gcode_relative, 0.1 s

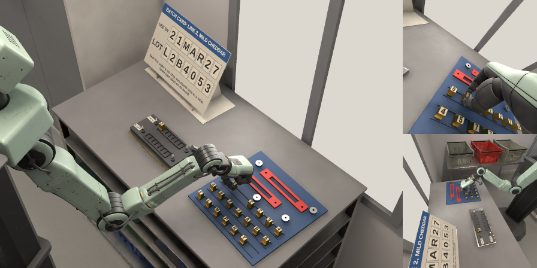R 517 -390 830, 0 0 -100, 85 -53 0, 0, tips 19 41 149, 22 69 150, 8 53 83, -13 48 75. Camera -517 -743 2249, 62 28 -73, 42 -91 0

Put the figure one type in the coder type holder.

G91 G1 X2.3 Y7.5 Z16.6 A0.3 B-0.2 C0.0 S0.0
M100 (index) 0.3 -0.9 -0.5
M100 (middle) 0.0 0.0 -1.4
M100 (ring) 0.0 0.5 -1.8
